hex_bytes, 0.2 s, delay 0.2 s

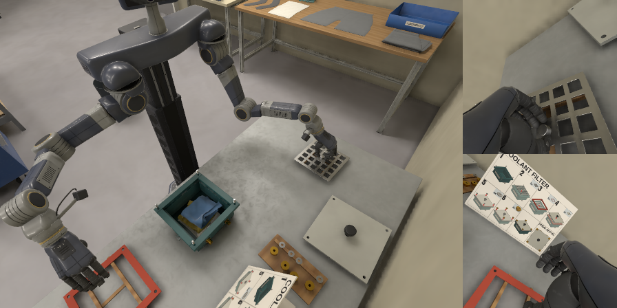R -399 676 187, 6 100 -6, 73 -9 -68, 55, tips 15 12 124, 21 82 125, 4 82 125, -13 82 121, -28 84 109. L 379 882 715, 0 100 0, -89 0 47, 19, tips 15 -29 124, 21 -64 125, 4 -64 125, -13 -65 121, -28 -66 109. Base. Camera 916, -4 76 65, 100 5 0

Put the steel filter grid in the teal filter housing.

8008008008008008006D7800800800800800800800800800800800800800800800800800800800800800E3380082C8028008238018008278018008268017FF828800800800800
